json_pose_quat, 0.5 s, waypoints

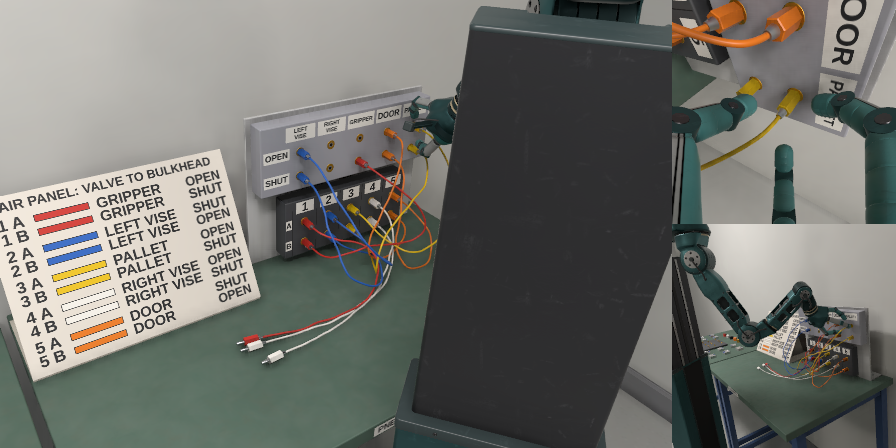R 571 215 270, 74 48 -48, 59 -12 80, 54, tips 0 -35 153, 31 18 153, -31 18 152. Base. Camera -675 63 739, 83 23 -50, 29 -96 5
{"arm": {"position": [0.571, 0.215, 0.270], "rotation": [0.138, 0.563, 0.648, 0.493], "gripper": 0.054, "thumb": [0.000, -0.035, 0.153], "index": [0.031, 0.018, 0.153], "middle": [-0.031, 0.018, 0.152]}, "base": [0.000, 0.000, 0.000]}

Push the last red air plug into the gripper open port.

{"arm": {"position": [0.474, 0.212, 0.290], "rotation": [0.083, 0.506, 0.654, 0.556], "gripper": 0.055, "index": [0.031, 0.017, 0.153], "middle": [-0.031, 0.017, 0.152]}}
